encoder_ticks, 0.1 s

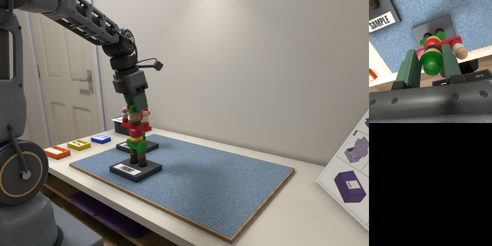R joints -16 1 111 -7 55 -151, 460 92 226, 25 -4 -97, -16 -99 0, 35. Torso joints 424. Base. Camera -64 -521 382, 75 61 -26, 63 -78 -2
1868,2059,3311,1963,2675,325,35,424,0,0,2048

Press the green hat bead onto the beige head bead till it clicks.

1868,2053,3298,1964,2694,322,35,424,0,0,2048
